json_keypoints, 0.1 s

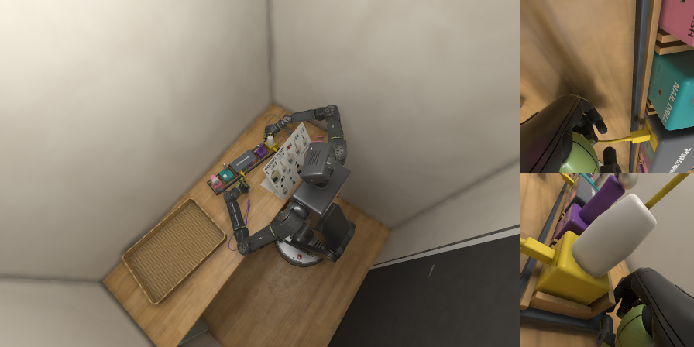R 557 -270 25, 23 13 -96, 54 81 23, 0, tips 17 37 107, 19 57 108, 7 43 75, -10 40 66, -21 39 59. L 477 95 60, 28 -95 -11, 14 -7 99, 10, tips 18 -30 106, 17 -66 108, 6 -44 75, -10 -40 66, -21 -39 59. Base. Camera -87 500 1449, 32 -32 -89, -79 -61 -7
{"right": {"points": [529.5, -285.3, 141.0, 551.8, -278.3, 22.9, 562.6, -262.1, 27.6], "thumb": [17.2, 37.4, 106.6], "index": [18.7, 56.7, 107.7], "middle": [6.6, 43.2, 74.6], "ring": [-9.5, 39.9, 66.4], "little": [-21.4, 39.1, 59.4]}, "left": {"points": [442.9, 209.0, 72.8, 478.8, 93.5, 74.8, 474.5, 95.6, 45.2], "thumb": [17.6, -29.8, 106.2], "index": [17.3, -65.8, 108.2], "middle": [6.1, -43.6, 74.5], "ring": [-9.9, -39.9, 66.2], "little": [-21.1, -39.2, 59.5]}, "base": [0.0, 0.0, 0.000]}

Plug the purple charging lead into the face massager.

{"right": {"points": [529.4, -285.2, 141.1, 551.8, -278.2, 23.0, 562.6, -262.0, 27.7], "thumb": [17.1, 37.3, 106.6], "index": [18.6, 56.8, 107.8], "middle": [6.6, 43.2, 74.7], "ring": [-9.5, 39.9, 66.5], "little": [-21.4, 39.2, 59.2]}, "left": {"points": [436.1, 229.5, 95.6, 464.4, 112.0, 90.8, 461.9, 116.3, 61.6], "thumb": [17.4, -29.7, 106.2], "index": [17.3, -63.8, 107.2], "middle": [6.1, -42.9, 73.7], "ring": [-10.0, -39.8, 66.1], "little": [-21.2, -39.3, 59.0]}, "base": [0.1, -0.1, -0.001]}
